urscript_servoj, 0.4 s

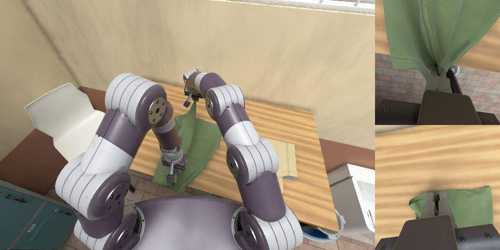R joints -19 56 9 54 -21 41 46, 672 -37 991, 42 -11 -90, -24 -97 1, 10. L joints -28 19 30 122 21 8 -8, 297 50 908, -2 -5 -100, -26 -96 6, 3. Torso joints 744. Base. Camera 18 2 1612, 60 1 -80, 1 -100 0
servoj([-0.3280, 0.9726, 0.1551, 0.9438, -0.3724, 0.7169, 0.8033]) # right
rq_move(228) # right
servoj([-0.4930, 0.3390, 0.5178, 2.1348, 0.3690, 0.1483, -0.1359]) # left
rq_move(246) # left
set_torso([0.744])
set_base([0.000, 0.000, 0.0000])

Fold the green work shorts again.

servoj([-0.3354, 0.9870, 0.1447, 0.9261, -0.3636, 0.7326, 0.7949]) # right
rq_move(240) # right
servoj([-0.4862, 0.3373, 0.5201, 2.1355, 0.3692, 0.1488, -0.1385]) # left
rq_move(255) # left
set_base([0.000, 0.000, -0.0097])
